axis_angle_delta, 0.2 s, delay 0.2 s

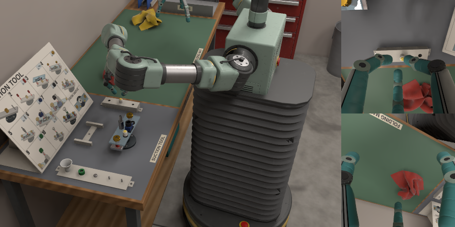R 410 -192 1058, 0 0 -100, 0 100 0, 142, tips 0 -82 147, 71 41 147, -71 41 147. L 484 235 901, -1 1 -100, 83 56 0, 25, tips 0 20 146, 18 -10 147, -17 -10 146. Base. Camera -156 1327 1784, 28 -73 -63, -93 -36 0

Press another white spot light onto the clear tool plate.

right position: 0.0 0.0 0.0
left position: 1.2 -2.2 -2.9; rotation: -0.04 -0.06 -1.00 8.3; gripper: 2.5; thumb: 0.0 0.0 0.0; index: -0.1 0.0 0.0; middle: 0.0 0.0 0.0
base: 0.0 0.0 0.0
